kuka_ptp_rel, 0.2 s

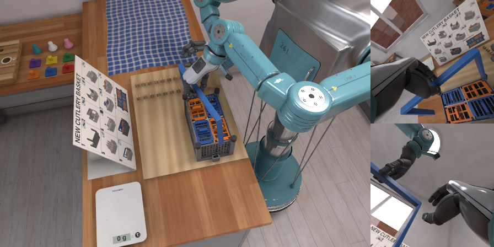R joints 47 55 -103 124 -90 -98 111, 404 -209 314, 100 0 0, 0 0 100, 33, tips 15 23 124, 21 70 125, 4 71 126. L joints 94 5 -84 95 63 -94 87, 443 -58 323, -11 -2 -99, -99 2 11, 13, tips 16 -33 124, 22 -60 125, 4 -61 125. Torso joints 497. Base. Camera 731 475 1027, -23 -51 -83, -88 47 -5

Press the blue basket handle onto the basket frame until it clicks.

R: PTP_REL {A1 0.72, A2 7.97, A3 -0.79, A4 -0.51, A5 -0.19, A6 0.74, A7 8.42}
R: GRIP(32.5)
L: PTP_REL {A1 0.61, A2 0.22, A3 -1.54, A4 6.66, A5 -0.77, A6 0.73, A7 1.93}
L: GRIP(0.4)
